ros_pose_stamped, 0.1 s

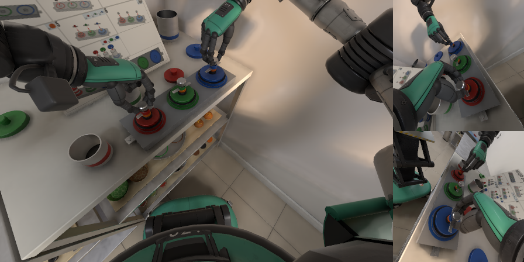R 590 -137 95, -3 5 -100, -48 87 6, 22, tips 15 27 125, 24 64 126, 6 64 126, -10 40 66, -21 39 60. L 418 85 95, 5 -6 -100, -64 76 -8, 21, tips 16 -27 124, 24 -64 126, 6 -63 126, -10 -41 66, -21 -39 59. Base. Camera 182 -11 351, 48 -10 -87, -14 -99 4
right_pose: {position: {x: 0.5898, y: -0.1365, z: 0.0950}, orientation: {x: 0.250, y: -0.968, z: -0.030, w: 0.009}}
right_gripper: {position: 0.0217}
right_thumb: {thumb_x: 0.0149, thumb_y: 0.0274, thumb_z: 0.1248}
right_index: {index_x: 0.0241, index_y: 0.0639, index_z: 0.1257}
right_middle: {middle_x: 0.0065, middle_y: 0.0644, middle_z: 0.1256}
right_ring: {ring_x: -0.0100, ring_y: 0.0403, ring_z: 0.0661}
right_little: {little_x: -0.0214, little_y: 0.0391, little_z: 0.0596}
left_pose: {position: {x: 0.4176, y: 0.0851, z: 0.0946}, orientation: {x: -0.343, y: 0.939, z: -0.037, w: 0.012}}
left_gripper: {position: 0.0213}
left_thumb: {thumb_x: 0.0157, thumb_y: -0.0274, thumb_z: 0.1245}
left_index: {index_x: 0.0237, index_y: -0.0640, index_z: 0.1257}
left_middle: {middle_x: 0.0060, middle_y: -0.0633, middle_z: 0.1258}
left_ring: {ring_x: -0.0096, ring_y: -0.0406, ring_z: 0.0658}
left_little: {little_x: -0.0214, little_y: -0.0385, little_z: 0.0592}
base: {forward: 0.0000, left: 0.0000, turn_left: 0.000}

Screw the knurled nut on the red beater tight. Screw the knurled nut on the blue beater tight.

right_pose: {position: {x: 0.5902, y: -0.1374, z: 0.0936}, orientation: {x: 0.113, y: -0.993, z: -0.031, w: 0.005}}
right_gripper: {position: 0.0051}
right_thumb: {thumb_x: 0.0159, thumb_y: 0.0404, thumb_z: 0.1208}
right_index: {index_x: 0.0231, index_y: 0.0569, index_z: 0.1237}
right_middle: {middle_x: 0.0065, middle_y: 0.0594, middle_z: 0.1235}
right_ring: {ring_x: -0.0100, ring_y: 0.0403, ring_z: 0.0631}
right_little: {little_x: -0.0204, little_y: 0.0391, little_z: 0.0566}
left_pose: {position: {x: 0.4176, y: 0.0851, z: 0.0933}, orientation: {x: -0.192, y: 0.981, z: -0.035, w: 0.008}}
left_gripper: {position: 0.0046}
left_thumb: {thumb_x: 0.0167, thumb_y: -0.0444, thumb_z: 0.1195}
left_index: {index_x: 0.0227, index_y: -0.0570, index_z: 0.1227}
left_middle: {middle_x: 0.0060, middle_y: -0.0573, middle_z: 0.1218}
left_ring: {ring_x: -0.0096, ring_y: -0.0406, ring_z: 0.0628}
left_little: {little_x: -0.0204, little_y: -0.0385, little_z: 0.0562}
base: {forward: 0.0001, left: 0.0000, turn_left: 0.000}
